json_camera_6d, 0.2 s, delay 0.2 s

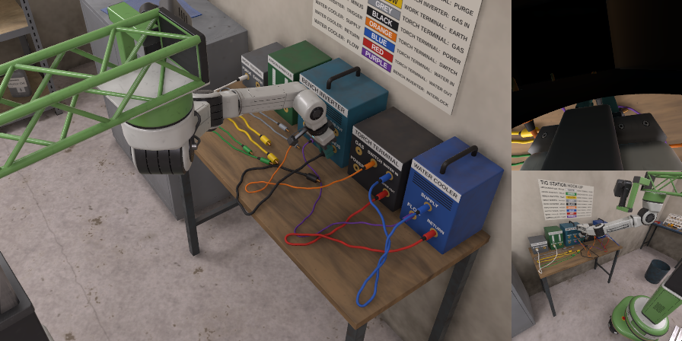R 226 -62 1819, 31 55 78, 56 56 -61, 20. Base. Camera 2085, -2 -73 -68
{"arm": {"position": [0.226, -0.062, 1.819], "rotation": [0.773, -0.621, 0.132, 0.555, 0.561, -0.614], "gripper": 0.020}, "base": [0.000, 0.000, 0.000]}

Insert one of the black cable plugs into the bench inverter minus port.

{"arm": {"position": [0.237, -0.068, 1.823], "rotation": [0.771, -0.625, 0.126, 0.555, 0.561, -0.614], "gripper": 0.000}, "base": [0.000, 0.000, 0.000]}
